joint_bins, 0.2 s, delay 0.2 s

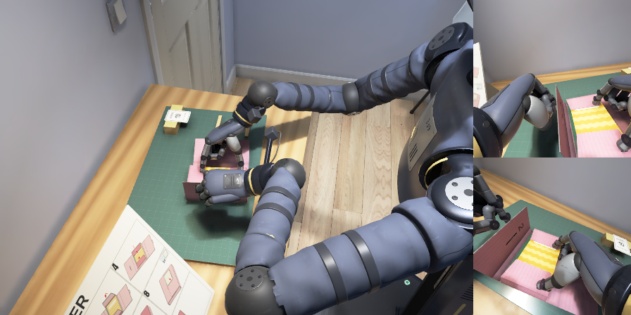R joints 35 19 -39 100 39 -71 37, 551 -3 43, -12 41 -90, 96 28 0, 59, tips 17 -5 124, 16 94 127, 6 43 74, -10 40 66, -22 39 60. L joints 79 40 -104 126 8 -88 131, 538 110 98, 48 -23 -84, -82 -46 -35, 0, tips 21 -44 80, 17 -48 125, 6 -44 75, -10 -40 66, -23 -38 60. Torso joints 688. Base. Camera 268 675 872, 22 -64 -73, -95 -32 -1

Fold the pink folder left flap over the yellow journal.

128 128 128 128 128 128 128 153 128 128 128 127 128 128 128 128 128 128 128 128 128 128 128 122 125 126 123 121 131 129 0 128 128 128 128 128 128 128 128 128 128 128 128 128 128 128 128 128 128 128
